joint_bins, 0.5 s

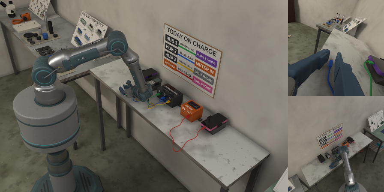R joints 12 66 97 61 78 9, 509 116 880, -21 91 -35, 96 27 12, 19. Torso joints 255. Base. Camera -6 -1445 2024, 31 74 -59, 92 -38 1

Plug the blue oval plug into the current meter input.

129 130 128 130 127 124 54 128 128 128 128
